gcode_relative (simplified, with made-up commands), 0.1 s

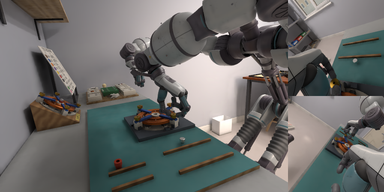R 640 -316 124, 0 1 -100, -1 100 1, 17, tips 24 32 133, 25 84 135, 9 54 92. L 635 97 69, 0 0 -100, 62 -79 0, 9, tips 26 -37 133, 26 -78 136, 9 -55 79. Base. Camera 923 626 313, -30 -92 -25, -94 33 -9

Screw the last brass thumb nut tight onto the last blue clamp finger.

T1 G91 G1 X0.0 Y0.0 Z0.0 A0.0 B0.0 C0.0 S16.8
T2 G91 G1 X0.0 Y0.0 Z0.0 A0.1 B-0.1 C8.6 S10.0
T2 M100 (thumb) -0.2 1.1 0.2
